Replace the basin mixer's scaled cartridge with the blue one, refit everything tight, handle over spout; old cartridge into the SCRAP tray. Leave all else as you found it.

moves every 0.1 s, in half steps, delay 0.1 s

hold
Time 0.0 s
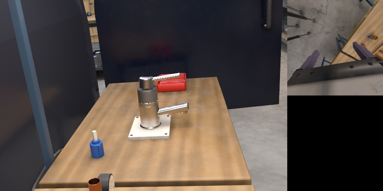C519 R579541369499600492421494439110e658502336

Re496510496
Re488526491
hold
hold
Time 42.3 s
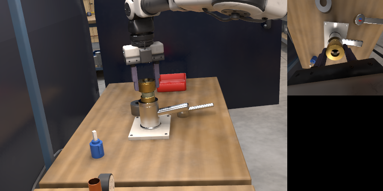C519 R495571477500600500598500517051e541505401

R504446508500536500500
R505456516500570498500
R507472522500594498500
R507490524500606500500e487518513
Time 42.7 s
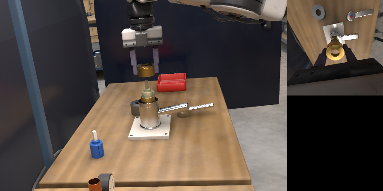C519 R496561480500600500596500473051e540508403

R507500524500612500500e487518515
R509502525500612500500e487522513
R509504525500612500500e485526515
R509504525500612500500e489514517
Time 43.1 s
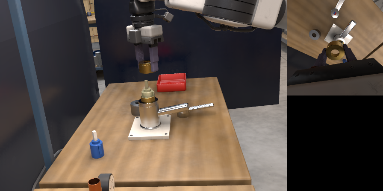C519 R497562486500600500546500411051e537512406

R509504525500612500500e491510517
R507504522500610500500e491514515
R507504524502612500500e489518517
R507506524502612500500e489520517
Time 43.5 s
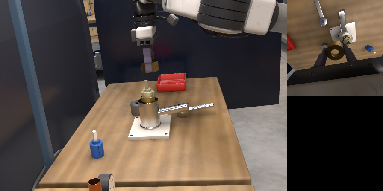C519 R499563491500600500466500406051e535515410

R509506525500612500500e489520519
R509504525500612500500e491518517
R507506524500612500500e491518519
R507508524500612502500e491518519
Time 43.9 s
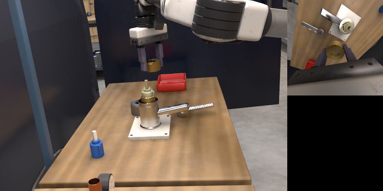C519 R500564496500600500408500462051e532519414

R507510524500612500500e491520521
R509510525502612500500e493516518
R507514524502612500500e493518518
R509516525500612500500e493520520
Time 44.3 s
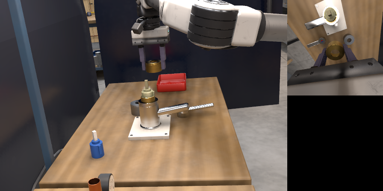C519 R502566501500600500409500542051e531523418

R509522525500612500500e493522520
R507526522500612500500e493524520
R507536522500612500500e493528520
R507550522502606500500e495530512
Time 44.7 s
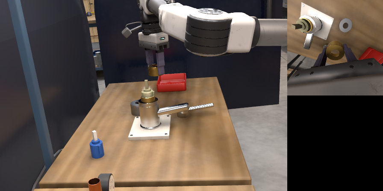C519 R503572506500600499470501595051e529529422

R505576518502582500500e495538510
R503598510500552500500
R500608504500526500500
R500604500e502552494
